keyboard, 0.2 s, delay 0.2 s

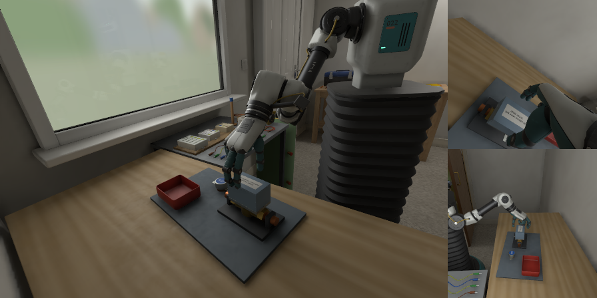R 38 268 445, 0 100 0, -73 0 -69, 83, tips 15 -3 124, 23 93 125, 6 97 125, -10 40 66, -22 39 59. Base. Camera 412, -3 40 92, 100 8 0

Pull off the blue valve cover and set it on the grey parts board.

> a1 f13 x16 thumb 0 6 1 index 0 -2 0 middle 0 -2 0
